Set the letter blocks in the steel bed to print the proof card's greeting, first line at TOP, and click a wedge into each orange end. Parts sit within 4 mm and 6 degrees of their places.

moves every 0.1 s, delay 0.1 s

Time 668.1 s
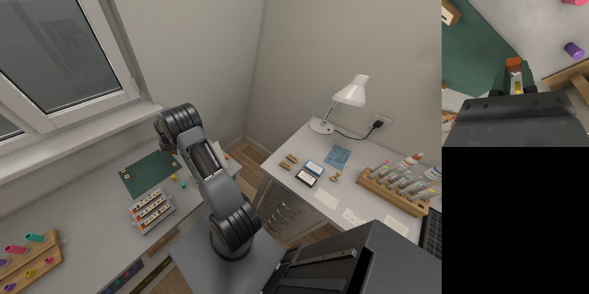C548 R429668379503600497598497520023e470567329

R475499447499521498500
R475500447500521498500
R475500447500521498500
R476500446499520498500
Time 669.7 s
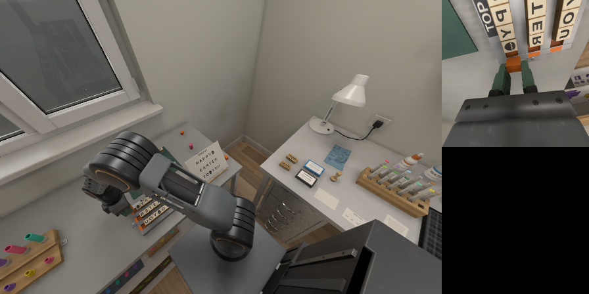C548 R395672304509599491568488428023e450563293

hold
R500504502
R501509503
R502509503
R503507502
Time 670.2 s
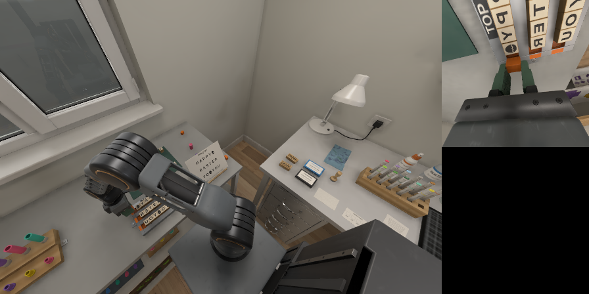C548 R395674305509599491568488428023e449564294

R502505501
R501504501
R500502501
R499501501
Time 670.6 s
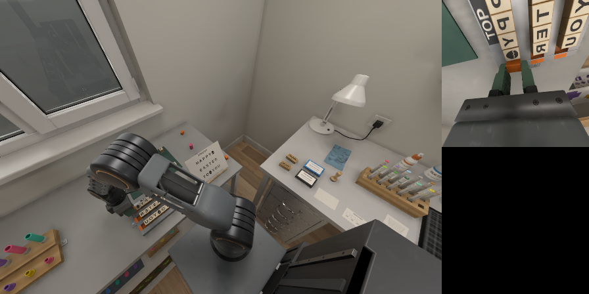C548 R396676305509599491568488428023e448565295

R499501501501500501500
R499502501502500502500
R499503500503499503500
R500505499504499504500
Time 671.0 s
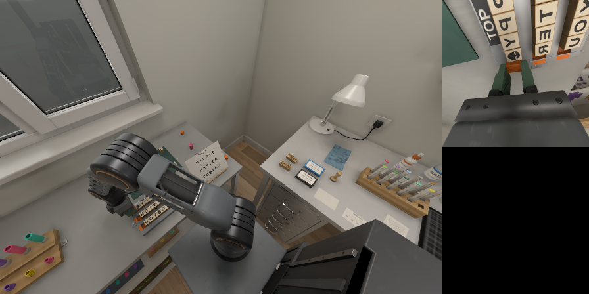C548 R396677306507599493568490428023e448565295

R499506499505500505500
R499506499505500505500
R499503499
hold
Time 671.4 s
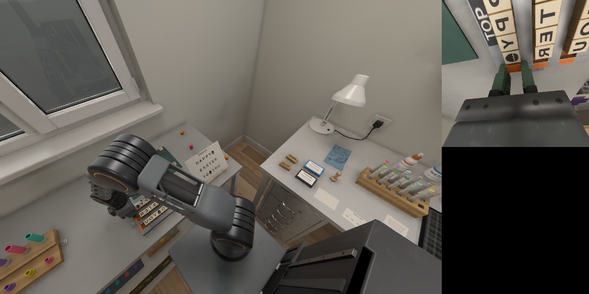C548 R396679305501600500569499428023e449564293

hold
R499505500
R499508500
R499508500
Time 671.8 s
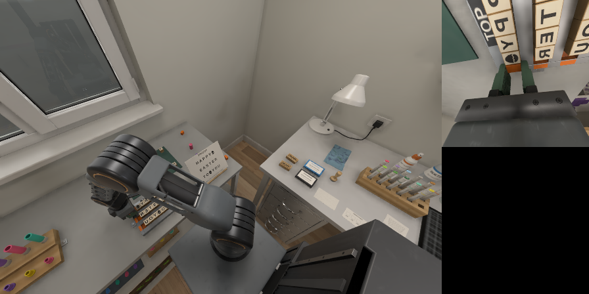C548 R395679305500600500569500428023e448564293

hold
hold
R499509500
R499510500
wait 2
R499511500
R499513500
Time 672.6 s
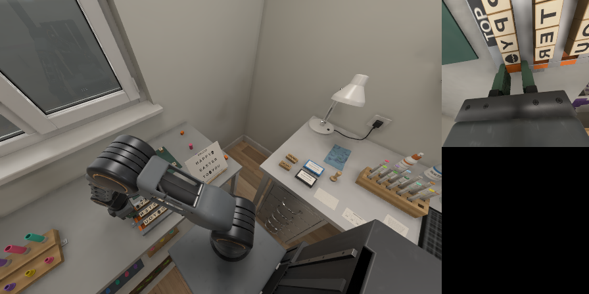C548 R395679305501600501569500428023e448564293

hold
hold
R499507500
R499503500
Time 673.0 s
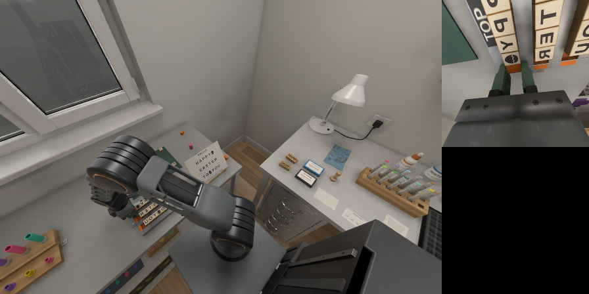C548 R395679305501600501569500428023e447564293

R499500500
R499498500
hold
hold
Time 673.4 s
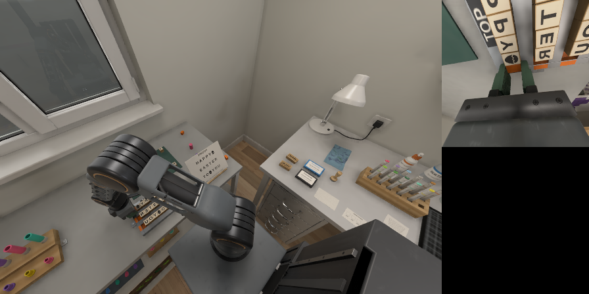C548 R396679305500600500569500428023e449564293

R500500500500500500500
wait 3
R500500500500500500510
R500500500500500500507
hold
hold
